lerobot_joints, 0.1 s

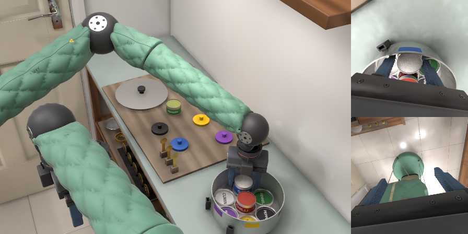R joints 130 45 -87 144 -48 86 -82, 348 -101 261, 0 0 -100, 0 -100 0, 110. L joints 112 13 -119 83 115 -70 114, 846 -71 39, 0 0 -100, 80 -60 0, 63. Torso joints 467. Base. Camera 283 -725 975, 35 69 -63, 89 -45 1
{"right_j1.pos": 130.4, "right_j2.pos": 44.8, "right_j3.pos": -86.6, "right_j4.pos": 143.7, "right_j5.pos": -47.7, "right_j6.pos": 85.9, "right_j7.pos": -81.8, "right_grip.pos": 100, "left_j1.pos": 112.4, "left_j2.pos": 12.5, "left_j3.pos": -119.1, "left_j4.pos": 83.1, "left_j5.pos": 115.5, "left_j6.pos": -70.4, "left_j7.pos": 113.8, "left_grip.pos": 57, "t1.pos": 467.3, "forward.pos": 0.0, "left.pos": 0.0, "turn_left.pos": 0.0}

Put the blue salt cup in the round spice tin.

{"right_j1.pos": 130.4, "right_j2.pos": 44.8, "right_j3.pos": -86.6, "right_j4.pos": 143.7, "right_j5.pos": -47.7, "right_j6.pos": 85.9, "right_j7.pos": -81.9, "right_grip.pos": 100, "left_j1.pos": 112.4, "left_j2.pos": 12.5, "left_j3.pos": -119.1, "left_j4.pos": 83.1, "left_j5.pos": 115.5, "left_j6.pos": -70.4, "left_j7.pos": 113.8, "left_grip.pos": 61, "t1.pos": 467.2, "forward.pos": 0.0, "left.pos": 0.0, "turn_left.pos": 0.0}
